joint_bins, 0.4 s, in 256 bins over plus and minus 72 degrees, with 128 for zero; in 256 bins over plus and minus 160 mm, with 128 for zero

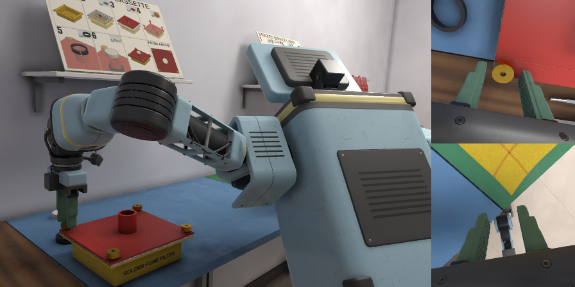R joints 132 51 -87 130 -80 94 -96, 397 -199 91, 0 -1 -100, -9 -100 1, 35. L joints 83 132 -67 109 111 -74 -85, 203 655 96, -1 2 -100, -90 -43 0, 41. Torso joints 304. Base. Camera -659 612 410, 93 -34 -15, -34 -94 4

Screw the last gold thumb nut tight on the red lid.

128 128 128 128 128 128 128 82 116 131 130 127 136 136 200 95 128 128 128 128
